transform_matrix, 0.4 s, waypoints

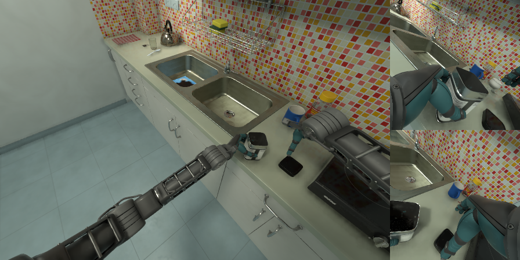R 739 -126 146, 0 0 -100, 99 -14 0, 96, tips 15 -11 123, 21 105 125, 4 104 126, -13 105 122. L 723 4 53, 39 -82 -42, -90 -43 0, 69, tips 15 -5 124, 21 -89 125, 4 -89 125, -12 -89 121. Camera 230 36 639, 59 31 -75, 46 -89 0
right matrix: 0.142 0.990 -0.001 0.739 0.990 -0.142 0.003 -0.126 0.003 -0.002 -1.000 0.146; gripper: 0.096; thumb: 0.015 -0.011 0.123; index: 0.021 0.105 0.125; middle: 0.004 0.104 0.126; ring: -0.013 0.105 0.122
left matrix: 0.179 -0.904 0.388 0.723 -0.378 -0.427 -0.821 0.004 0.908 0.001 -0.418 0.053; gripper: 0.069; thumb: 0.015 -0.005 0.124; index: 0.021 -0.089 0.125; middle: 0.004 -0.089 0.125; ring: -0.012 -0.089 0.121

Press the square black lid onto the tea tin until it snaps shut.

right matrix: 0.340 0.940 -0.004 0.743 0.940 -0.340 -0.002 -0.158 -0.004 -0.003 -1.000 0.101; index: 0.021 0.104 0.125; middle: 0.004 0.105 0.126; ring: -0.012 0.104 0.122
left matrix: 0.180 -0.904 0.388 0.723 -0.377 -0.428 -0.822 0.004 0.909 0.001 -0.418 0.053; gripper: 0.054; thumb: 0.015 -0.023 0.123; index: 0.021 -0.079 0.125; middle: 0.004 -0.085 0.125; ring: -0.012 -0.086 0.121
